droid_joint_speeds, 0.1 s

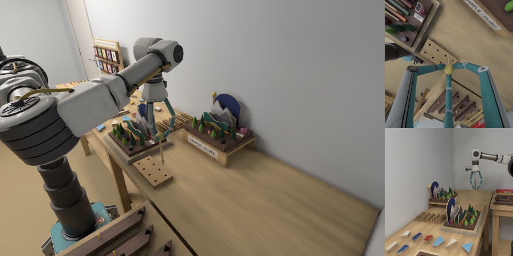R joints 97 95 -81 114 -84 103 -75, 336 -446 184, -1 1 -100, 9 -100 -1, 21, tips 0 -16 199, 16 9 199, -14 8 199. Torso joints 383. Base. Camera 30 -996 554, 56 67 -48, 76 -65 -2

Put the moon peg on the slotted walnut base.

[0.07, -0.66, 0.22, 0.08, 0.23, 0.19, 0.84, 0.97, 0.000, 0.000, 0.000, 0.000, 0.000, 0.000, 0.000, 0.000, 0.000, 0.000, 0.000, 0.000, 0.00]
